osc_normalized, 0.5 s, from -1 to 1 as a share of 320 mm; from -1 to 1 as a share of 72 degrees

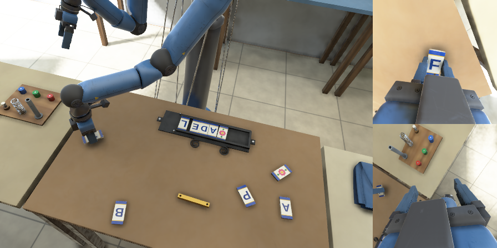R 436 -311 215, 46 -12 -88, -41 -91 -8, 94. L 612 32 37, 0 0 -100, -36 -93 0, 36. Base. Camera 814 622 843, -49 -35 -80, -64 76 6

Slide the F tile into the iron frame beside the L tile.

[0.000, 0.000, 0.000, 0.000, 0.000, 0.000, -1.00, -0.328, 0.194, 0.011, 0.001, -0.002, 0.248, 0.45, 0.000, 0.000, 0.000]
